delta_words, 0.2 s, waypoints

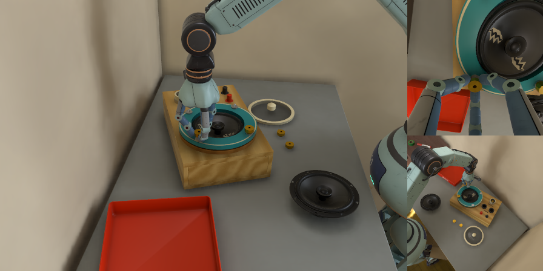R -8 547 793, 0 100 0, 98 0 -19, 19, tips 0 -18 146, 15 8 146, -15 9 146. Base. Camera 688, 0 58 82, 100 -1 0

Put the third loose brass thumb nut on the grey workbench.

R right 3 up 12 near 4 cw 4 close 15t500509496i488494494m511494495
